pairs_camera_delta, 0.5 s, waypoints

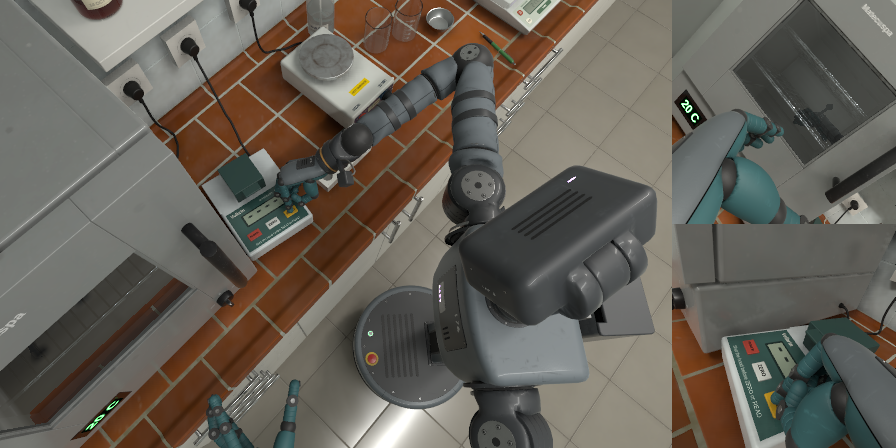R -101 -36 956, -21 71 68, -98 -16 -14, 0, tips 21 44 80, 18 47 124, 6 44 75, -10 40 66, -22 39 60. L -118 252 627, -19 -92 33, 98 -15 12, 96, tips 15 12 123, 21 -106 124, 4 -106 125, -13 -107 122, -28 -104 102. Camera 958, 1 -33 -94

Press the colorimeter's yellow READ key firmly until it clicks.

R: position x=+0 y=+0 z=+0 rotation rx=+0.0 ry=+0.0 rz=+0.1 thumb thumb_x=+0 thumb_y=+0 thumb_z=+0 index index_x=-1 index_y=+2 index_z=+1 middle middle_x=+0 middle_y=-1 middle_z=+1 ring ring_x=+0 ring_y=+0 ring_z=+0 little little_x=+0 little_y=+0 little_z=+0 | L: position x=+0 y=+0 z=+0 rotation rx=+0.0 ry=-0.1 rz=+0.0
